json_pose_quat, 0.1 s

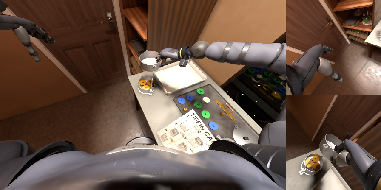R 569 -106 1075, 15 28 -95, 58 75 31, 0, tips 15 42 123, 22 54 125, 6 54 125, -10 43 56, -22 41 51. L 480 402 1242, 0 0 -100, -100 0 0, 96, tips 15 12 123, 21 -106 124, 4 -106 125, -13 -107 122, -28 -104 102. Base. Camera 118 1 1484, 51 0 -86, 0 -100 0
{"right": {"position": [0.569, -0.106, 1.075], "rotation": [0.025, 0.313, 0.936, 0.157], "gripper": 0.000, "thumb": [0.015, 0.042, 0.123], "index": [0.022, 0.054, 0.125], "middle": [0.006, 0.054, 0.125], "ring": [-0.010, 0.043, 0.056], "little": [-0.022, 0.041, 0.051]}, "left": {"position": [0.480, 0.402, 1.242], "rotation": [0.000, 0.707, -0.707, 0.000], "gripper": 0.096, "thumb": [0.015, 0.012, 0.123], "index": [0.021, -0.106, 0.124], "middle": [0.004, -0.106, 0.125], "ring": [-0.013, -0.107, 0.122], "little": [-0.028, -0.104, 0.102]}, "base": [0.000, 0.000, 0.000]}

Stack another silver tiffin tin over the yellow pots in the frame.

{"right": {"position": [0.568, -0.093, 1.050], "rotation": [0.028, 0.314, 0.935, 0.160], "thumb": [0.019, 0.077, 0.103], "index": [0.019, 0.034, 0.115], "middle": [0.005, 0.034, 0.112], "ring": [-0.011, 0.042, 0.056], "little": [-0.021, 0.041, 0.051]}, "left": {"position": [0.480, 0.401, 1.242]}}
